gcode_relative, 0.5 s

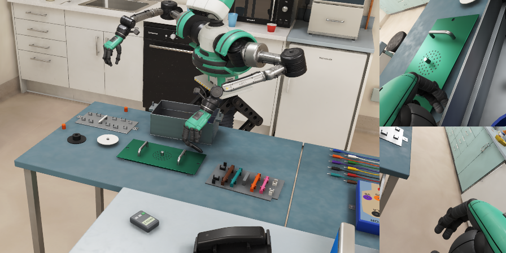R 448 -330 972, -1 0 -100, 97 26 0, 25, tips 15 27 125, 24 67 126, 6 66 125, -10 40 66, -21 39 60. L 374 428 879, -6 0 -100, -98 -18 6, 23, tips 15 -28 125, 24 -66 125, 7 -65 126, -10 -40 66, -22 -39 60. Base. Camera 1170 1825 1750, -43 -78 -45, -89 46 6

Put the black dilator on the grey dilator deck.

T1 G91 G1 X0.0 Y0.0 Z0.0 A0.0 B0.0 C0.0 S24.8
T2 G91 G1 X-0.5 Y0.0 Z-12.2 A-0.3 B0.1 C0.5 S22.6
